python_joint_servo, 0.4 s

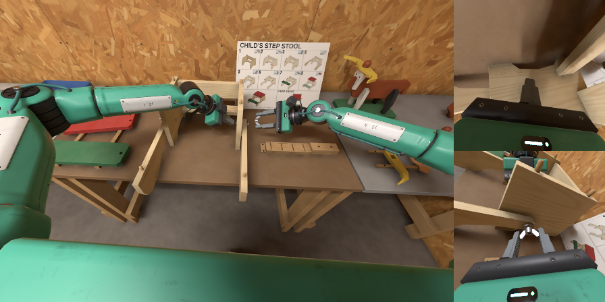R joints 78 50 -89 101 -61 26 98, 647 -92 105, 30 84 -46, 85 -1 53, 39. L joints 89 35 -99 96 -87 38 141, 663 22 79, 27 -62 -74, 94 0 34, 0. Torso joints 601. Base. Camera 132 4 537, 63 4 -77, 6 -100 0
right.servo_j([1.353, 0.868, -1.560, 1.762, -1.058, 0.462, 1.718])
right.gripper.move(0.039)
left.servo_j([1.545, 0.606, -1.730, 1.671, -1.510, 0.661, 2.461])
left.gripper.move(0.000)
torso.move(0.601)
base.move(0.000, 0.000, 0.000)

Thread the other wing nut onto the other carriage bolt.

right.gripper.move(0.029)
left.servo_j([1.545, 0.593, -1.731, 1.666, -1.518, 0.659, 2.473])
